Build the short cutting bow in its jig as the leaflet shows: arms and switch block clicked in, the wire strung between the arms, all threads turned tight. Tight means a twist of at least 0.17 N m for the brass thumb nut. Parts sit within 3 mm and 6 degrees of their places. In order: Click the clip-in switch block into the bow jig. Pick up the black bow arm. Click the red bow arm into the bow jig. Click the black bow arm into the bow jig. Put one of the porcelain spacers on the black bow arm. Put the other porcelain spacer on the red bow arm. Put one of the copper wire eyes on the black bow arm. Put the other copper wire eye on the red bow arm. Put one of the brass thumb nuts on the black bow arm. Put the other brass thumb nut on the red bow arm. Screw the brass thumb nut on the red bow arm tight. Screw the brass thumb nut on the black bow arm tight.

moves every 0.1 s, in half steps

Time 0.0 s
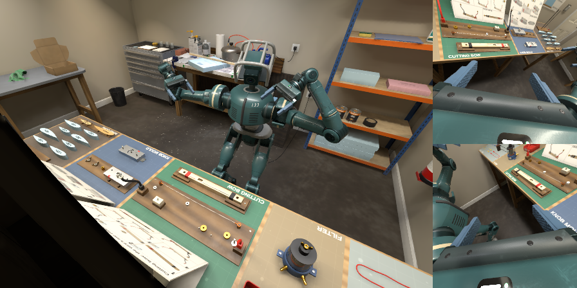C538 R456614507558549435422509438110e430646589 L561599453421552468451477584110e644629444

hold
R500498500 L500498500
R500490500e500490500 L500490500e500490500
R500480500e501482498 L500480500e500480500
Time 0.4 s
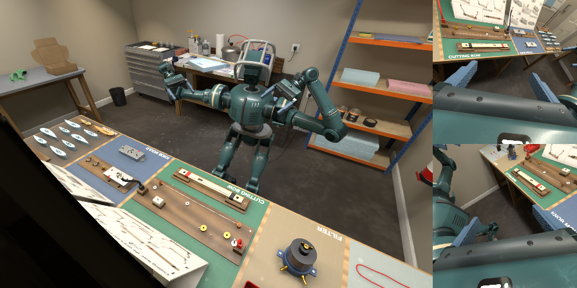C538 R456613507558548435422509438110e430645589 L561597453421552468451477584110e644628444

R500470500e499472497 L500470500e502470501
R500464500e499462502 L500464500e500462500
R500454500e502450505 L500454500e498456499
R500446500e503434512 L499446502e494450498
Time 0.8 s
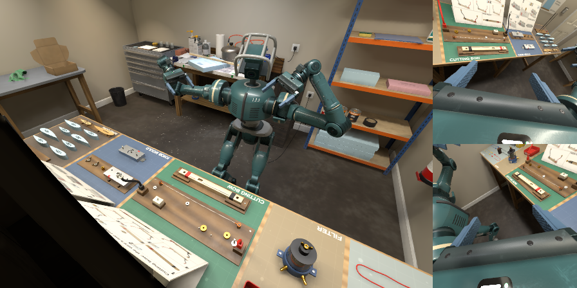C538 R456604507558549435422509438110e430636590 L561589453421552468451477584110e644620444

R500450500e504442511 L500452500e494454498
R500454500e502452505 L500456500e498456499
R501458498e500458500 L500458500e502458501
R500460500e499462497 L500460500e502460501
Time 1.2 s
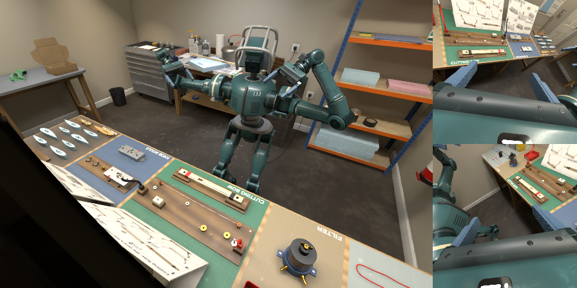C538 R456594507558549435422509438110e430625591 L561579453421552468451477584110e643610444

R500460500e500460500 L500460500e500460500
R498462499e499462497 L500460500e500460500
R500462500e499464497 L500462500e500462500
R500462500e500464500 L500464500e500464500
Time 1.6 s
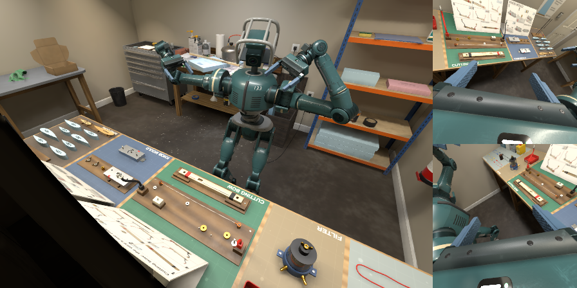C538 R456585507558549435422509438110e430617591 L561570453421552468451477584110e643601444

R500462500e501460503 L500462500e500464500
R500466500e500464500 L500464500e500466500
R500468500e500468500 L500468500e500468500
R500470500e499472497 L500472500e502470501
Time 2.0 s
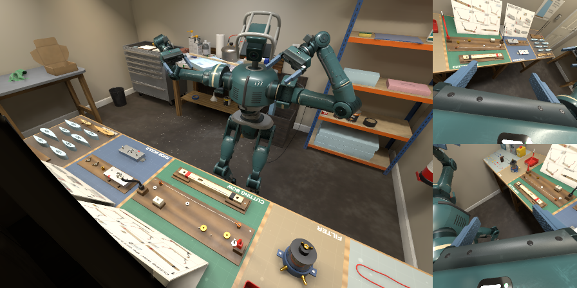C538 R456578507558549435422509438110e430609591 L561563453421552468451477584110e643594444

R500468500e500468500 L500468500e500468500
R500468500e501470498 L500468500e500468500
R500466500e500466500 L500466500e500466500
R500466500e500466500 L500468500e502466501
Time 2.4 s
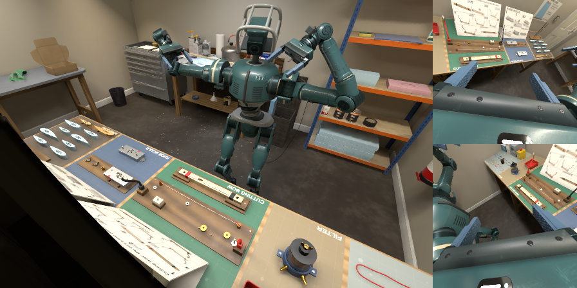C538 R456571507558549435422509438110e430602591 L561556453421552468451477584110e643587444

R500464500e500464500 L500464500e500464500
R501464498e500462500 L500462500e500462500
R500460500e501460503 L500460500e498462499
R500464500e500462500 L500464500e500464500
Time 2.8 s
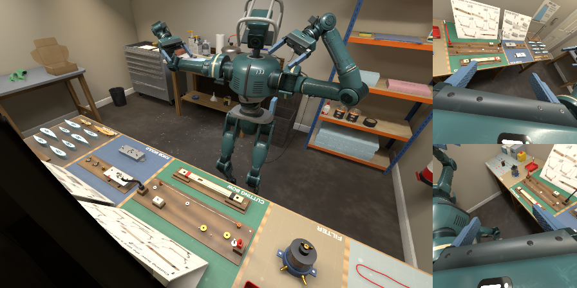C538 R456564507558549435422509438110e430594592 L561549453421552468451477584110e643579444

R500466500e499468497 L500466500e502466501
R500466500e499468497 L500466500e502466501
R500466500e499468497 L500468500e500466500
R500470500e498478490 L500470500e504468502
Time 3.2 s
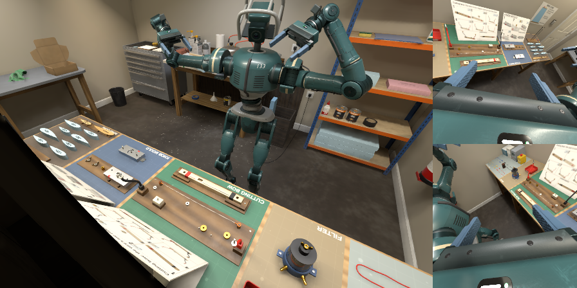C538 R456556507558549435422509438110e430587591 L561541453421552468451477584110e643572444

R500478500e496492485 L500478500e507474503
R500488500e498496490 L500488500e506484502
Re500498500
R500500500
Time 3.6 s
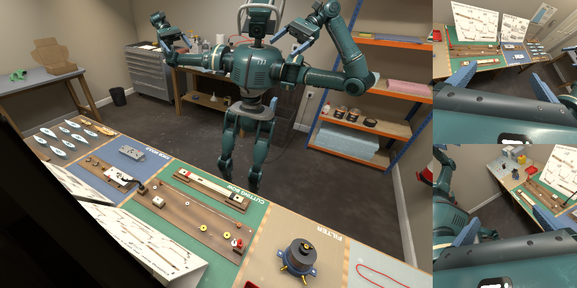C538 R456554507558549435422509438110e430586589 L561539453421552468451477584110e645568444

hold
hold
hold
B502501500
B508504499
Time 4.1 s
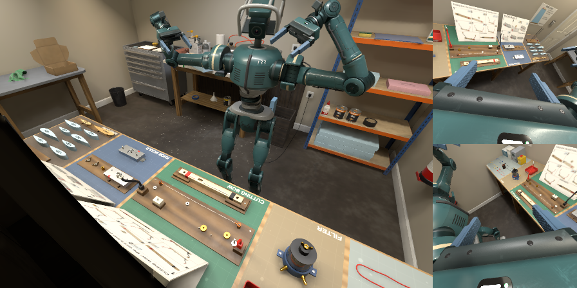C538 R456554507558549435422509438110e430585589 L561539453421552468451477584110e644568444

B517510498
B528516497
B537521496
B545524494
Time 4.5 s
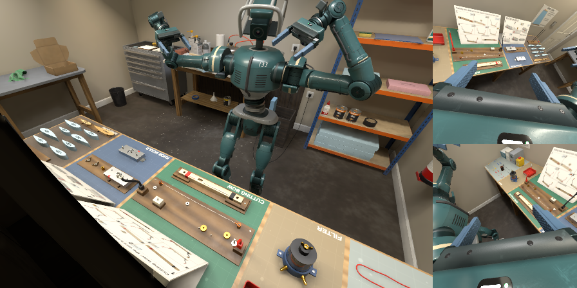C538 R456554498558548434422509438110e431585578 L561538444421552469452477585110e644568431

B551527494
B555530493
B558532493
B559533493
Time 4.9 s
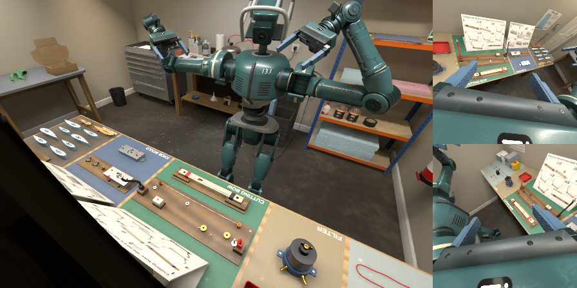C538 R456554471556548433420509440110e432585554 L559539414420552470454477586110e642568403

B558532493
B556531493
B552528494
B546525495
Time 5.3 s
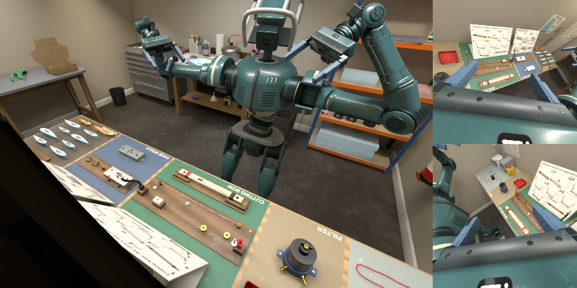C538 R455554445555549432419509442110e432585529 L557539386419552472455477587110e639568374

B539522495
B531517496
B521512498
B511506499
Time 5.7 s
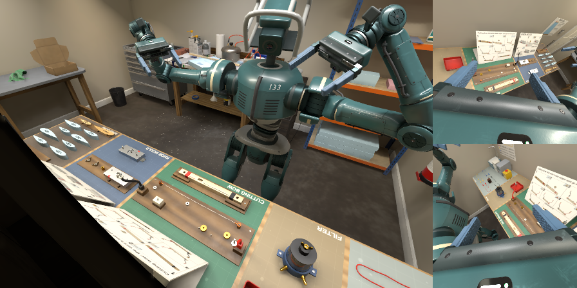C538 R454554430554549431419509442110e432585515 L555539370419552473456477587110e638568357

hold
hold
hold
hold
